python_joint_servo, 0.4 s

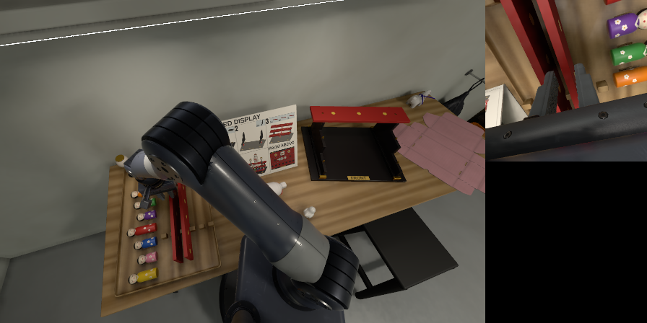R joints -66 55 76 0 49 45, 272 474 135, 0 0 -100, -36 93 0, 24. Torso joints 573. Base. Head 6 57. Camera 10 163 825, 54 6 -84, 10 -99 0
arm.servo_j([-1.151, 0.960, 1.320, -0.004, 0.857, 0.789])
arm.gripper.move(0.024)
torso.move(0.573)
base.move(0.000, 0.000, 0.000)
head.move(0.105, 0.995)

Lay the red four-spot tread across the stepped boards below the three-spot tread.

arm.servo_j([-1.146, 0.988, 1.318, 0.006, 0.837, 0.778])
